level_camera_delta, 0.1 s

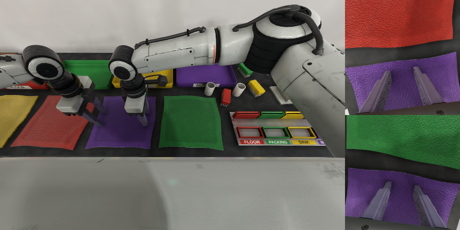R -112 443 247, 0 100 0, -1 0 -100, 50. L -303 442 248, 0 100 0, 1 0 100, 50. Base. Head 0 60. Camera 465, 0 87 50, 100 0 0

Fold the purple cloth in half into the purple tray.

R500504500 L500503500 B500500500
